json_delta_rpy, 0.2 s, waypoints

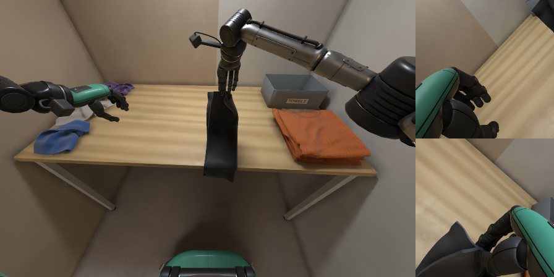R 642 -55 237, -11 1 -99, 99 -5 -11, 0, tips 15 38 124, 21 52 126, 6 52 126, -12 47 122, -28 49 109. L 521 294 225, 32 -13 -94, -85 40 -35, 31, tips 15 -24 124, 21 -69 125, 4 -69 125, -13 -70 122, -28 -72 109. Base. Head 0 39. Camera 139 0 499, 69 0 -72, 0 -100 0

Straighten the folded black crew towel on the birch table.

{"right": {"position": {"x": -4.1, "y": -0.4, "z": 9.3}, "rotation": {"roll": 0.5, "pitch": 8.5, "yaw": 0.0}, "thumb": {"thumb_x": 6.3, "thumb_y": 43.3, "thumb_z": -26.4}, "index": {"index_x": -2.4, "index_y": -26.7, "index_z": -14.0}, "middle": {"middle_x": -1.7, "middle_y": -12.9, "middle_z": -7.3}, "ring": {"ring_x": 0.0, "ring_y": -0.1, "ring_z": 0.0}, "little": {"little_x": 0.1, "little_y": 0.0, "little_z": 0.0}}, "left": {"thumb": {"thumb_x": 0.0, "thumb_y": -0.1, "thumb_z": 0.0}, "index": {"index_x": 0.0, "index_y": -0.1, "index_z": 0.0}, "middle": {"middle_x": 0.0, "middle_y": 0.1, "middle_z": 0.0}, "ring": {"ring_x": 0.0, "ring_y": 0.1, "ring_z": 0.2}}, "base": {"forward": 0.3, "left": 0.0, "turn_left": 0.0}}
